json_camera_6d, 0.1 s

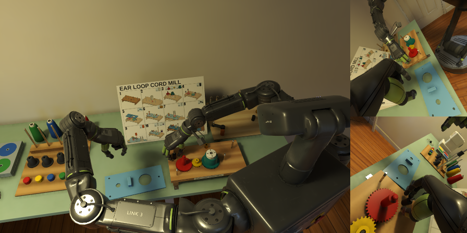R -3 176 1152, 2 70 72, -95 23 -20, 26, tips 15 26 124, 24 67 125, 6 68 125, -10 40 64, -22 39 57. L -223 146 981, 4 71 70, -95 24 -19, 15, tips 15 -26 124, 15 -68 126, 6 -44 74, -10 -40 66, -21 -39 59. Base. Camera 1770, -3 -70 -71
{"right": {"position": [-0.003, 0.176, 1.152], "rotation": [0.302, 0.679, -0.670, -0.953, 0.226, -0.200], "gripper": 0.026, "thumb": [0.015, 0.026, 0.124], "index": [0.024, 0.067, 0.125], "middle": [0.006, 0.068, 0.125], "ring": [-0.010, 0.040, 0.064], "little": [-0.022, 0.039, 0.057]}, "left": {"position": [-0.223, 0.146, 0.981], "rotation": [0.306, 0.663, -0.684, -0.951, 0.240, -0.193], "gripper": 0.015, "thumb": [0.015, -0.026, 0.124], "index": [0.015, -0.068, 0.126], "middle": [0.006, -0.044, 0.074], "ring": [-0.010, -0.040, 0.066], "little": [-0.021, -0.039, 0.059]}, "base": [0.000, 0.000, 0.000]}

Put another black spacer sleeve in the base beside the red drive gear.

{"right": {"position": [-0.003, 0.172, 1.147], "rotation": [0.302, 0.679, -0.670, -0.953, 0.226, -0.200], "gripper": 0.027, "thumb": [0.015, 0.026, 0.124], "index": [0.024, 0.067, 0.125], "middle": [0.006, 0.068, 0.125], "ring": [-0.010, 0.040, 0.066], "little": [-0.022, 0.039, 0.059]}, "left": {"position": [-0.223, 0.146, 0.981], "rotation": [0.306, 0.663, -0.684, -0.951, 0.240, -0.193], "gripper": 0.015, "thumb": [0.015, -0.026, 0.124], "index": [0.015, -0.068, 0.126], "middle": [0.006, -0.044, 0.073], "ring": [-0.010, -0.040, 0.066], "little": [-0.022, -0.039, 0.060]}, "base": [0.000, 0.000, 0.000]}
